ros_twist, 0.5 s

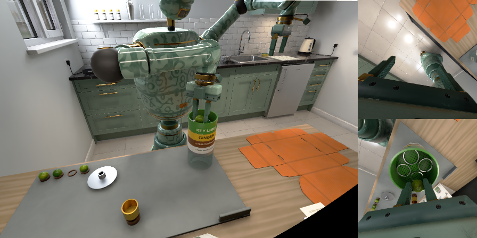R 443 -179 1072, 6 -16 -99, 94 34 1, 30. L 424 392 1232, 0 0 -100, 0 -100 0, 110. Base. Camera 781 -557 1366, -66 55 -51, 64 77 -2

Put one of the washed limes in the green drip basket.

right_twist: {linear: {x: 0.001, y: 0.000, z: -0.054}, angular: {x: 0.00, y: 0.00, z: 0.00}}
right_gripper: {position: 0.029}
left_twist: {linear: {x: 0.000, y: 0.000, z: 0.000}, angular: {x: 0.00, y: 0.00, z: 0.00}}
left_gripper: {position: 0.110}
cmd_vel: {linear: {x: 0.000, y: 0.000}, angular: {z: 0.000}}
